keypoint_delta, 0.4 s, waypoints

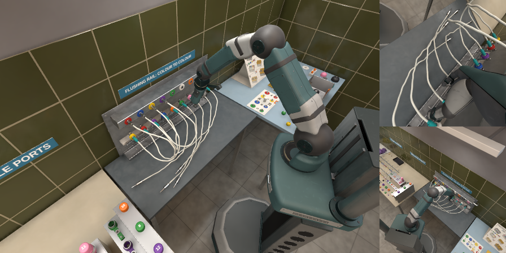R 70 777 874, 28 75 59, -64 61 -47, 44, tips 15 5 125, 15 86 126, 6 43 74. Base. Camera 983, 1 75 66, 100 -1 0

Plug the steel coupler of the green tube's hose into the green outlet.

R527534428508531455528492495t499518500i500480500m500500500 B500500500
